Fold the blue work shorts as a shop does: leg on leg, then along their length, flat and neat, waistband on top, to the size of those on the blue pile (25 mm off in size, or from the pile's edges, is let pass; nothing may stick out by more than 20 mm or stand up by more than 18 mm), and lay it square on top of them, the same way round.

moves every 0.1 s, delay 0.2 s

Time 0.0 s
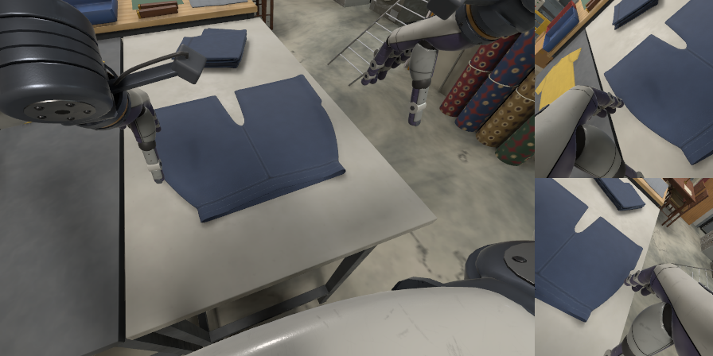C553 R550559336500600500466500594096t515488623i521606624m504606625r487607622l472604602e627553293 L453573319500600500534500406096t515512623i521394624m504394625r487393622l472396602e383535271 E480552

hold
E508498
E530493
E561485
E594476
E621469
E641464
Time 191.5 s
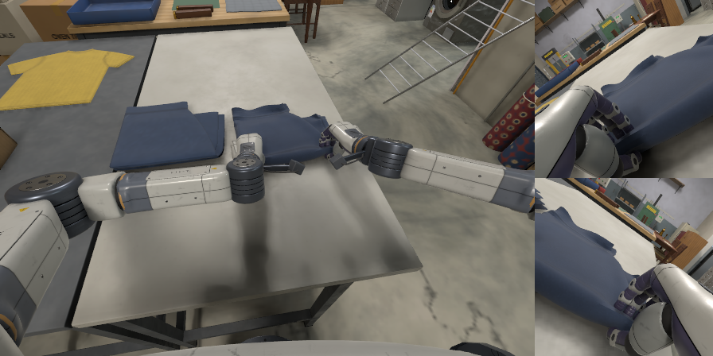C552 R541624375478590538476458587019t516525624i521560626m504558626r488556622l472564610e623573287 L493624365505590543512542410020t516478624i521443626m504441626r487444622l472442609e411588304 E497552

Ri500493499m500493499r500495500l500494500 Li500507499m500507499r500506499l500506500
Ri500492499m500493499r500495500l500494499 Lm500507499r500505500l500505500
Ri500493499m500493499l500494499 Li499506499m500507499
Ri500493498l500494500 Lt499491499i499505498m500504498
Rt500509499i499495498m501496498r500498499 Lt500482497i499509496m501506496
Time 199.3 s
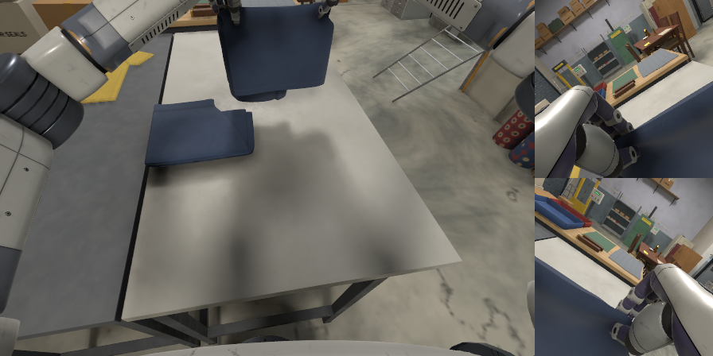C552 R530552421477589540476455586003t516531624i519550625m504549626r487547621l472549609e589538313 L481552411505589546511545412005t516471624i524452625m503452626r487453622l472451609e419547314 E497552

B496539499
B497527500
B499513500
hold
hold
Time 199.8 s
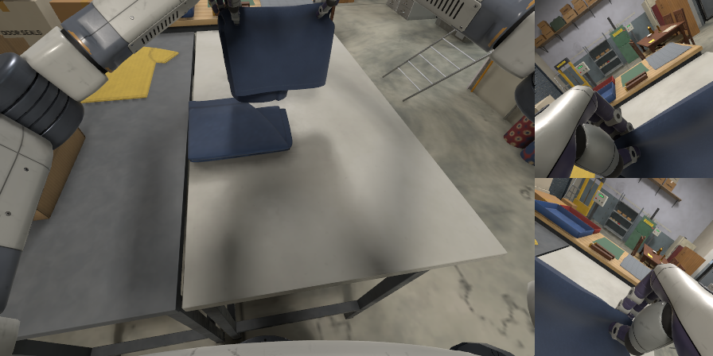C552 R530551421478589540476455586003t516531624i519550625m504549626r487547621l472549609e592538313 L481551411505589546511545412005t516471624i524452625m503452626r487453622l472451609e422547314 E497552

R503500500
hold
R497498499501500500500
hold
hold
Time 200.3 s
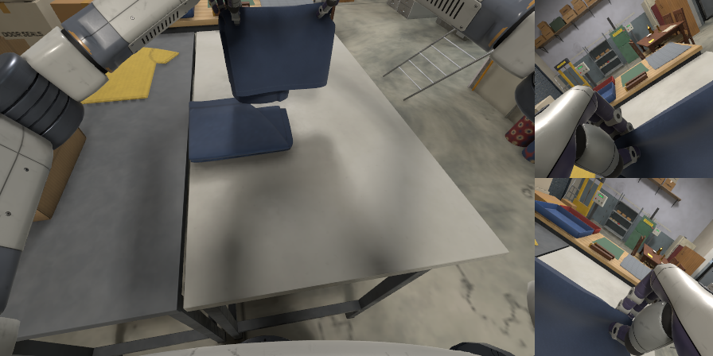C552 R530551421477589540476455586003t516531624i519550625m504549626r487547621l472549609e592538314 L481552411505589546511545412005t516471624i524452625m503452626r487453622l472451609e422547315 E497552

R502500500
hold
hold
hold
hold
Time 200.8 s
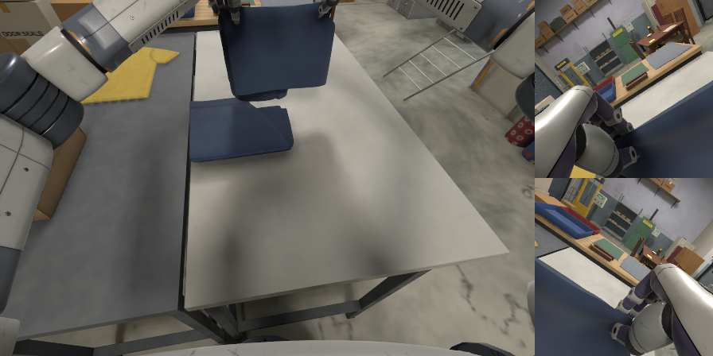C552 R530551421477588541476454586003t516531624i519550625m504549626r487547621l472549609e592538314 L481551411505589546511545412005t516471624i524452625m503452626r487453622l472451609e422547315 E497552

hold
hold
hold
hold
hold
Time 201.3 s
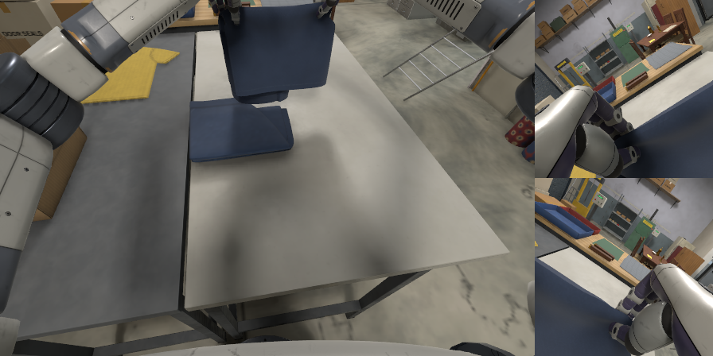C552 R530551421477588541476454586003t516531624i519550625m504549626r487547621l472549609e592538314 L481551411505589546511545412005t516471624i524452625m503452626r487453622l472451609e422547315 E497552

hold
hold
hold
hold
hold
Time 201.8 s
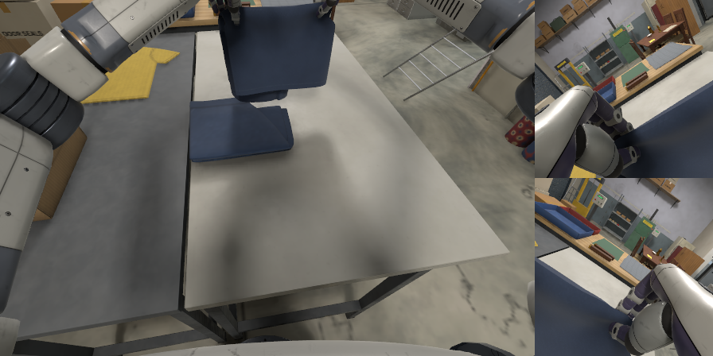C552 R530551421477588541476454586003t516531624i519550625m504549626r487547621l472549609e592538314 L481551411505589546511545412005t516471624i524452625m503452626r487453622l472451609e422547315 E497552

hold
hold
hold
hold
hold
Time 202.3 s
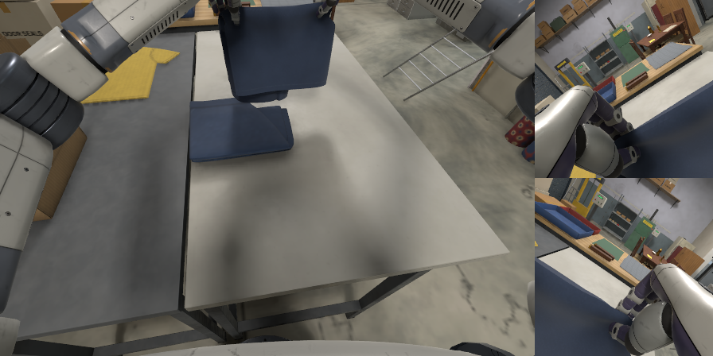C552 R530551421477588541476454586003t516531624i519550625m504549626r487547621l472549609e592538314 L481551411505589546511545412005t516471624i524452625m503452626r487453622l472451609e422547315 E497552

R496500501 L496500501
R492500502 L492500503
R486500504501500500500 L486499505501500500500
R482499505502501500500 L482499506502501500500
R480499506 L480499506
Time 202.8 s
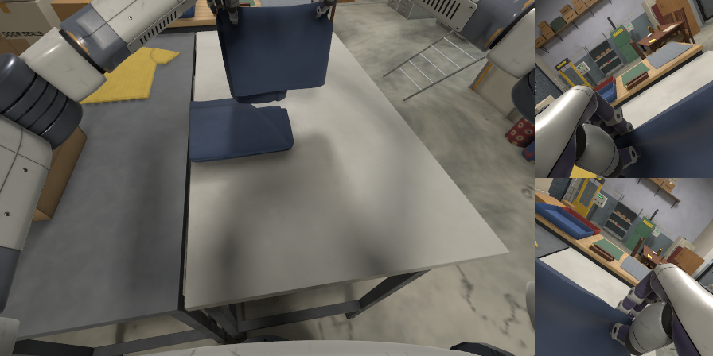C552 R529551422477588541476454586003t516531624i519550625m504549626r487547621l472549609e591538314 L479552412504589546511545412005t516471624i524452625m503452626r487453622l472451609e421547314 E497552

R481499506502500500500 L481499506502500500500
R482500506502500501500 L481499506502500500500
R482500506 L482500506
R481499506501501500500 L481500507501501500500
R481499506502501500500 L480500507502501500500
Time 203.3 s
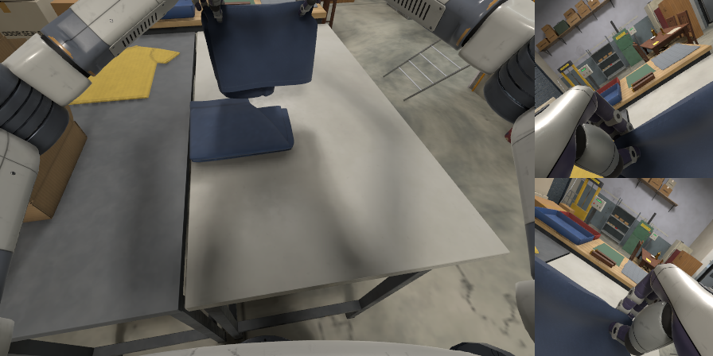C552 R520551424477587543476452585003t516531624i519550625m504549626r487547621l472549609e583538317 L471551415504587549511548413005t516471624i524452625m503452626r487453622l472451609e416549313 E497552

R481500506502501500500 L481499507502500500500
R482500507502501501500 L482499507502500500500e492499497
R482500507503501501500 L482499508502501500500e492499497
R483500507 L482499508503501500500e492499497
R483500509503501500500 L482500509503500500500e494503497
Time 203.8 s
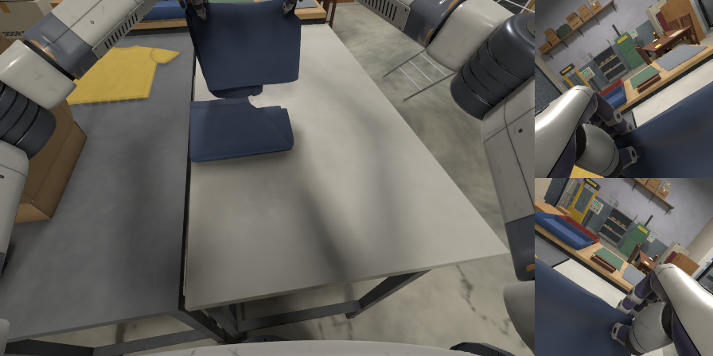C552 R510551428477586546478450584003t516531624i519550625m504549626r487547621l472549609e573539320 L461552419505586551510550414005t516471624i524452625m503452626r487453622l472451609e412550311 E497552

R484499510503501501500 L484500511503501501500e498503499
R486502512503501501500 L486502513504501501500e500502501
R489504513504501501500 L489504514504500500500
R491507513504500500500 L490507513504500500500
R492510513504500501500 L492510513504501500500
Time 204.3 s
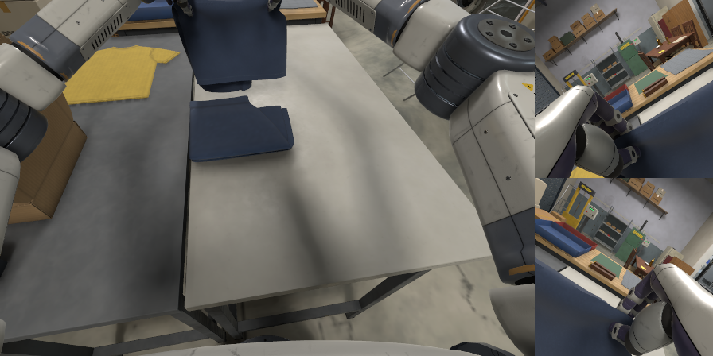C552 R500552434477583550480445581003t516531624i519550625m504549626r487547621l472549609e562540322 L451552426505583555508555417005t516471624i524452625m503451626r487453622l472451609e410551310 E497552

R493513511504501501500 L493513511504501500500
R495516508504501501500 L495516508504500501500
R497518503 L497517503
R500518500 L500518500
R501514498500500500500 L500514498500500499500
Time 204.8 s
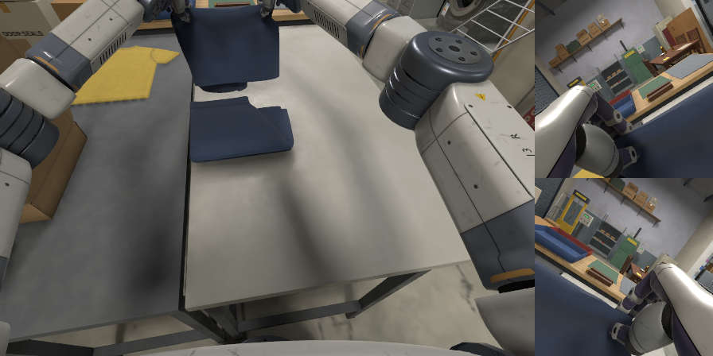C552 R496558440476579556482440578003t516531624i519550625m504549626r487547621l472549609e552545323 L447558432505579561507560421005t516471624i524452625m503451626r487453622l472451609e411555311 E497552

R501510497 L501511497499500499500
R501505498 L500505497
R500502498499500500500
hold
hold
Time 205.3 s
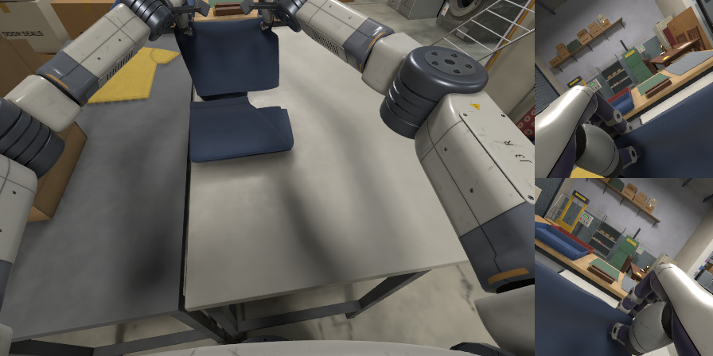C552 R496565440476579556482439577003t516531624i519550625m504549626r487547621l472549609e554548323 L447565432505579561508560421005t516471624i524452625m503451626r487453622l472451609e410559310 E497552

R500499500
hold
L501498499
hold
hold
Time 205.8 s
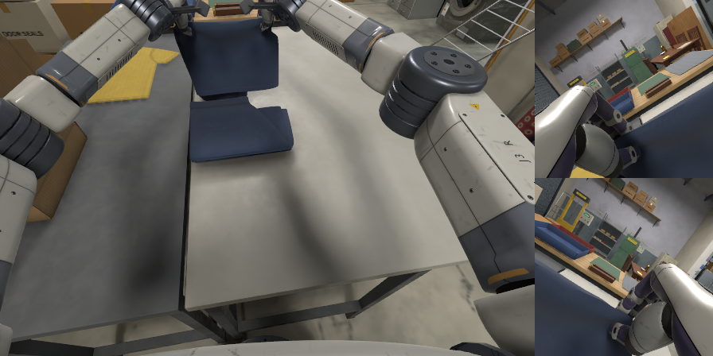C552 R496565440476579556482440578003t516531624i519550625m504549626r487547621l472549609e554548323 L446565432505579561508560420005t516471624i524452625m503451626r487453622l472451609e410559310 E497552

hold
hold
hold
hold
hold
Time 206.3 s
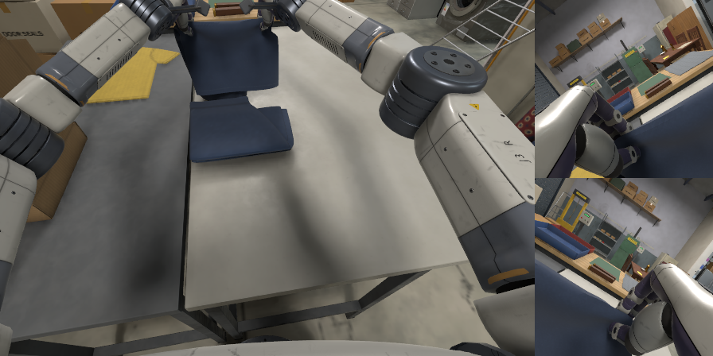C552 R496565440476579556482440578003t516531624i519550625m504549626r487547621l472549609e554548323 L447565432505579561508560420005t516471624i524452625m503451626r487453622l472451609e410559310 E497552

hold
hold
hold
hold
hold
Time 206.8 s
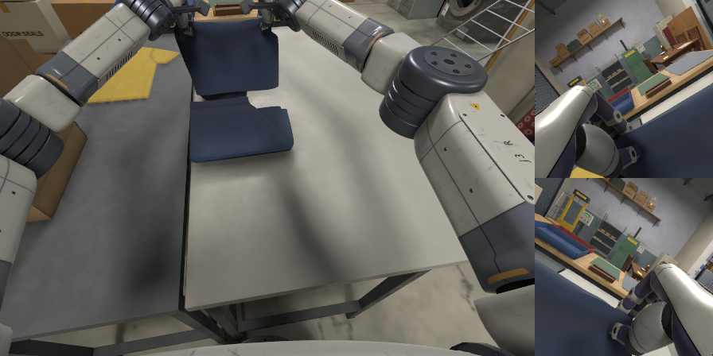C552 R496565440476579556482440578003t516531624i519550625m504549626r487547621l472549609e554548323 L447565432505579561508560420005t516471624i524452625m503451626r487453622l472451609e410559310 E497552

hold
hold
hold
hold
hold
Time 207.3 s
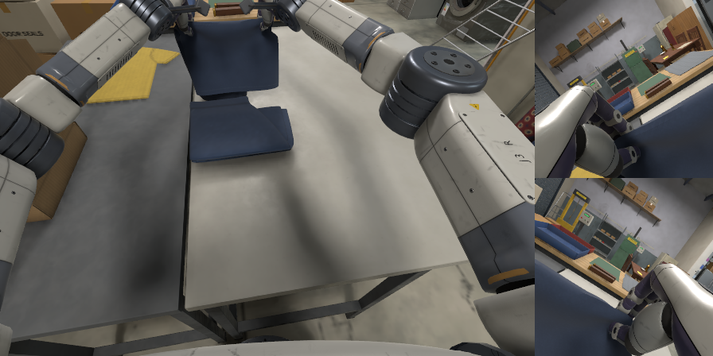C552 R496565440476579556482440578003t516531624i519550625m504549626r487547621l472549609e554548323 L447565432505579560508560420005t516471624i524452625m503451626r487453622l472451609e410559310 E497552

hold
hold
L501500500
R501503499 L501503499
R501507499e502499501 L501507498
R502511496499500499500e508500499 L500511496499501500500
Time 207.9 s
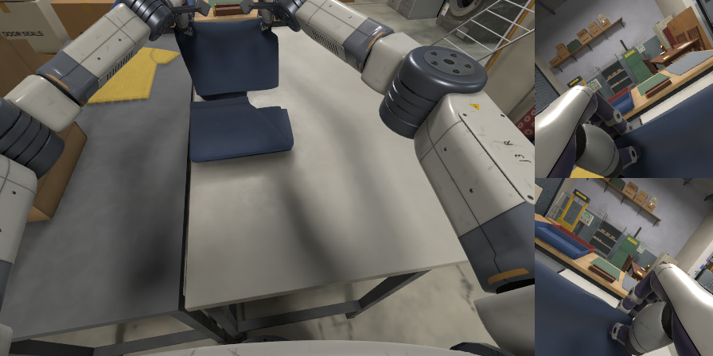C552 R496565440476579556482440578003t516531624i519550625m504549626r487547621l472549609e554548323 L447565432505579561508560420005t516471624i524452625m503451626r487453622l472451609e410559310 E497552

R502511493498500499500 L501512493498501500500e494503498
R503509488 L501509488498500500500
R503505484499500500500 L502506484
R504504482499500500500 L503504483499500500500
R503504483498500500500 L503504483498500500500
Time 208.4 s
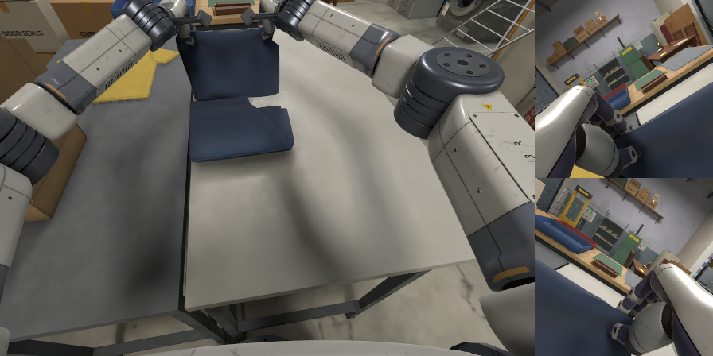C552 R497570436477581554481442579003t516531624i519550625m504549626r487547621l472549609e559548323 L447570428505581559507558419005t516471624i524452625m503451626r487453622l472451609e407561309 E497552

R503504483 L503504483
R503504483499500499500 L502504483499500500500
R502505483498500499500 L502505483498500500500
R502506484 L502505484
R503507485498500500500 L502506485498501500500
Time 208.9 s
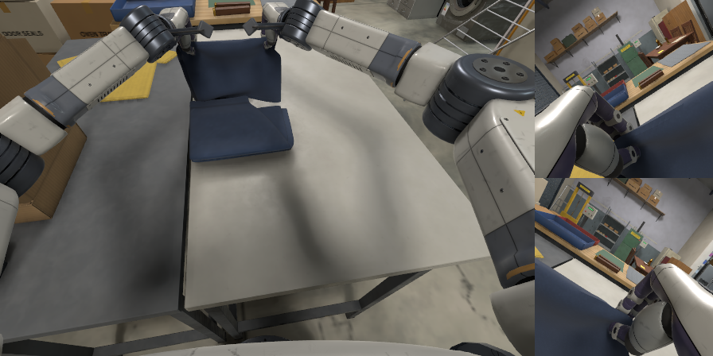C552 R498573427477582553481443580003t516531624i519550625m504549626r487547621l472549609e571550322 L449573420505582557507557418005t516471624i524452625m503451626r487453622l472451609e401565305 E497552

R503508485 L502508485e491502494
R502508485498499500500 L502509485498500500500e491501494
R502509485498499499500 L502508484
R503509485 L502508485498500500500
R503509485499500500500 L502509485
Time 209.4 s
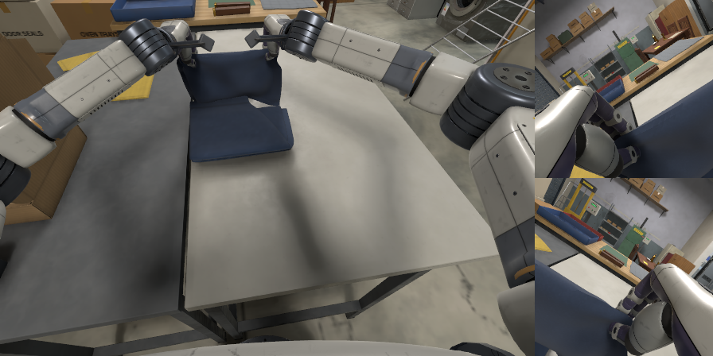C552 R499576419477584550481446582003t516531624i519550625m504549626r487547621l472549609e578552320 L450577411505584555507554416005t516471624i524452625m503451626r487453622l472451609e396566302 E497552

R503509486498500500500 L502509486
R502509486e509501497 L502509486498500499500
R502509486499500499500 L502509486
R502510485499500499500 L502510485
R502511485 L502511485499500500500
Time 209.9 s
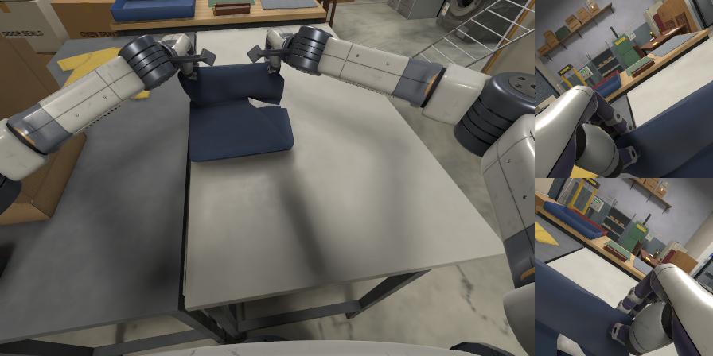C552 R501582411478585548480448583003t516531624i519550625m504549626r487547621l472549609e584554318 L451582403506585552508552415005t516471624i524452625m503451626r487453622l472451609e393569298 E497552

R502510486499500500500 L503510486498500500500
R503510487498500500500 L502511486
R503511487 L502511486
R502511486499500500500 L502511487499500500500
R502511486499500499500 L502511487498500500500
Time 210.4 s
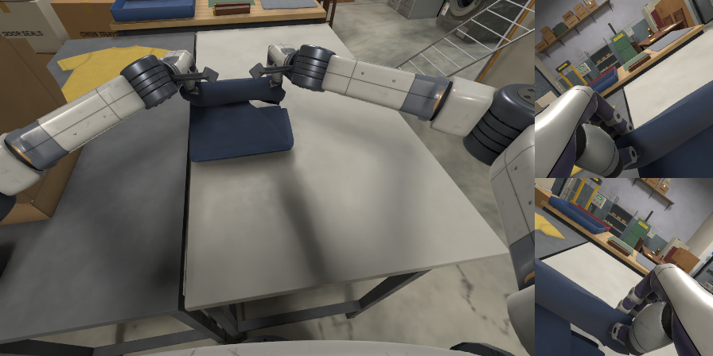C552 R502588403478586546480450584003t516531624i519550625m504549626r487547621l472549609e588557316 L452588395506586551508550414005t516471624i524452625m503452626r487453622l472451609e390573295 E497552

R502511487499500499500e506502497 L502510487e495501495
R502511487498500500500 L502511486498501500500
R502511487 L502511486
R502511487499500500500 L502512487498500500500
R503511487499500499500 L502511487
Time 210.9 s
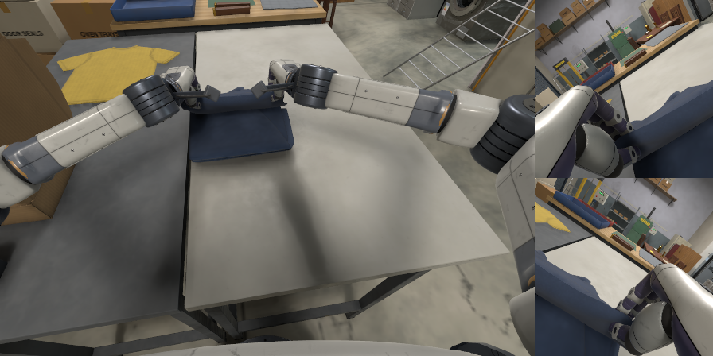C552 R503594396479587544480452585003t516531624i519550625m504549626r487547621l472549609e592560315 L454594388506587548507548413005t516471624i524452625m503452626r487453622l472451609e387575292 E497552

R503511487 L502511487
R502511486499500500500 L502512487
R502512487 L502512486499500500500
R502512487499500500500 L502512486
R502512487 L502511488
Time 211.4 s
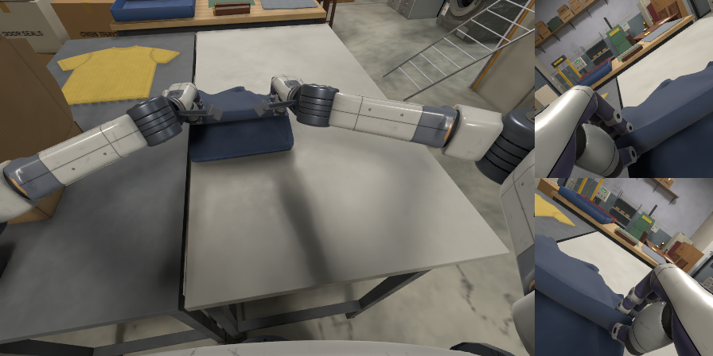C552 R504600389479588543480453586003t516531624i519550625m504549626r487547621l472549609e595564313 L455601381506588547508547412005t516471624i524452625m503452626r487453622l472451609e386578289 E497552

R502509490499500500500e503501498 L501509490499500500500
R501507493 L501506493
L500504496
hold
hold
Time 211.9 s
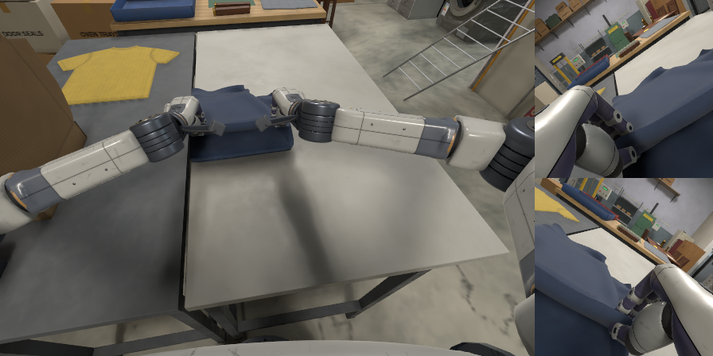C552 R505606384479588542480454587003t516531624i519550625m504549626r487547621l472549609e597567311 L456605376506588546508546411005t516471624i524452625m503452626r487453622l472451609e384581287 E497552

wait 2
R501501498 L500501498
R501503496 L501502496
R501505494499500499500 L501504494499500500500
R501507492 L501506493
R501508491499500500500 L501507492499500499500
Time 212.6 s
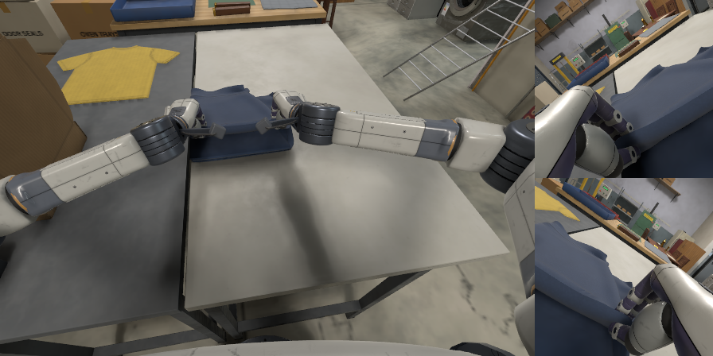C552 R505606383479588542480454587003t516531624i519550625m504549626r487547621l472549609e598567310 L456606375506588546508546411005t516471624i524452625m503452626r487453622l472451609e384582286 E497552

R501508492499500500500 L501507492499500499500e497500497
R501506492499500500500 L501507492t501477493
R502507492498500500500 L501507491498500500500
R502507492 L501508491
R502508492 L501508492
